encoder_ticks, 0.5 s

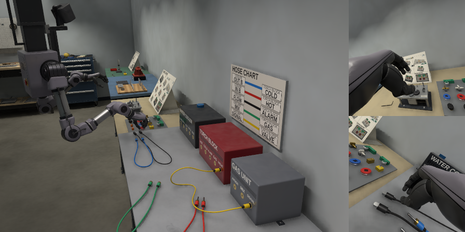R joints -3 13 117 13 -63 13, 499 -305 61, 22 14 -97, 97 -8 21, 14, tips 15 32 124, 22 61 125, 5 60 125, -11 40 66, -27 38 59. L joints -5 22 140 18 -55 30, 492 260 259, 58 -35 -74, -81 -12 -58, 41, tips 15 -19 124, 23 -75 125, 5 -74 125, -13 -75 122, -34 -75 109. Torso joints 504. Base. Camera -312 -1889 726, 53 78 -32, 82 -57 -3
2014,2199,3376,2196,1329,2200,14,15,32,124,22,61,125,5,60,125,-11,40,66,-27,38,59,1992,2295,3641,2250,1419,2389,41,15,-19,124,23,-75,125,5,-74,125,-13,-75,122,-34,-75,109,504,0,0,2048

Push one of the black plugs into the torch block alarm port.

1935,2086,3326,2097,1591,2130,6,15,35,124,22,58,125,5,59,125,-11,39,66,-27,38,60,1992,2294,3641,2250,1419,2387,41,15,-19,124,23,-74,126,5,-75,126,-14,-75,122,-34,-75,109,504,0,0,2048
